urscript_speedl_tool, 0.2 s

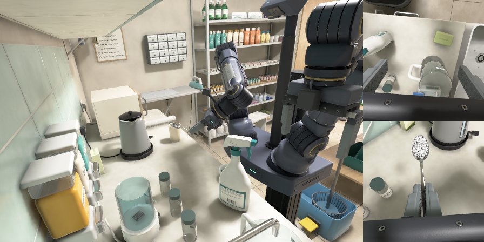R 22 330 680, -74 64 22, 28 -2 96, 6. L 264 215 361, 0 100 0, 42 0 -91, 110. Camera 547, -3 39 92, 100 7 0

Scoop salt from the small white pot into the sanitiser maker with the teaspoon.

speedl(in_tool([0.161, -0.107, 0.074, 0.44, -0.12, -0.37]), a=5) # right
rq_move(254) # right
speedl(in_tool([0.000, 0.000, 0.000, 0.00, 0.00, 0.00]), a=5) # left
rq_move(0) # left
